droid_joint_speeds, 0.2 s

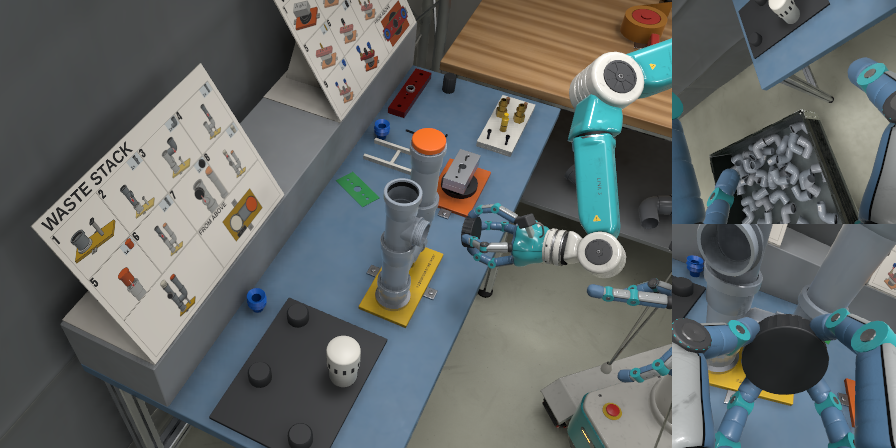R joints 93 19 -104 75 37 -105 -120, 612 -168 197, 68 -69 -26, -73 -57 -38, 48, tips 0 -30 122, 32 0 123, 0 31 123, -29 0 123. L joints 71 50 -32 101 -113 82 -65, 585 169 365, 61 -36 -71, -52 -86 0, 107, tips 0 61 123, 94 0 110, 0 -60 123, -96 0 109. Torso joints 422. Base. Camera 1090 531 1149, -20 -63 -75, -95 31 0

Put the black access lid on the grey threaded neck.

[-0.05, -0.76, -0.34, -1.27, -0.26, 0.26, -0.53, 0.74, 0.000, 0.000, 0.000, -0.005, 0.000, 0.000, 0.000, 0.000, 0.000, 0.005, 0.000, 0.000, 0.00, 0.00, 0.00, 0.00, 0.00, 0.00, 0.00, 0.15, 0.000, 0.000, 0.000, 0.000, 0.000, 0.000, 0.000, 0.000, 0.000, 0.000, 0.000, 0.000, 0.000, 0.000, 0.000, 0.00]
